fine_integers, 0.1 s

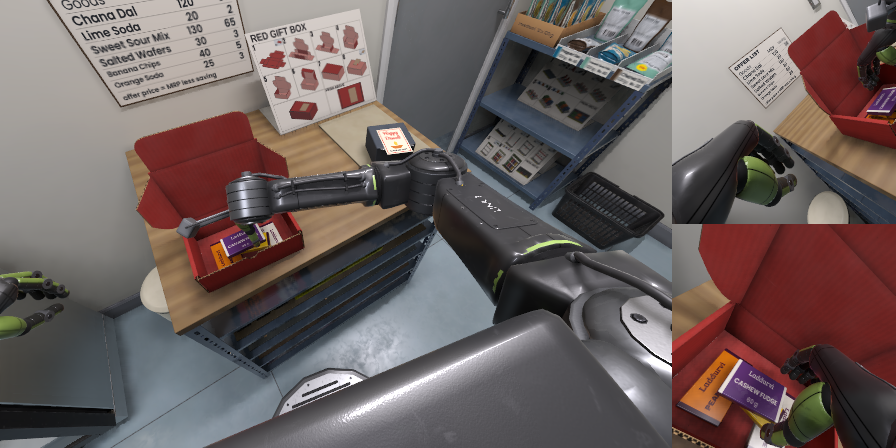R 496 45 921, 1 1 -100, 98 17 1, 68, tips 16 5 125, 21 88 126, 3 89 125, -13 89 121, -28 90 109. L 382 345 1016, 41 -11 -91, -88 23 -42, 6, tips 15 -36 124, 21 -58 126, 4 -58 125, -12 -58 122, -28 -60 109. Base. Head -20 54. Camera 91 -22 1433, 55 -20 -81, -34 -94 0
49609,4465,92105,20168,24060,164,6849,1565,495,12482,2143,8822,12578,347,8865,12519,-1256,8899,12140,-2750,9046,10876,38216,34530,101615,-17324,22410,-4952,646,1486,-3619,12407,2098,-5763,12560,428,-5766,12490,-1217,-5771,12183,-2762,-5973,10910,0,0,0,-3426,9425

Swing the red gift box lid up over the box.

48535,4346,96734,20139,24040,180,6871,1561,445,12486,2192,8846,12576,328,8914,12512,-1259,8881,12140,-2740,9116,10880,37963,34085,101380,-17044,22728,-5060,623,1479,-3557,12387,2114,-5705,12500,429,-5795,12497,-1219,-5763,12185,-2753,-5968,10912,-5,8,-1,-3422,9425
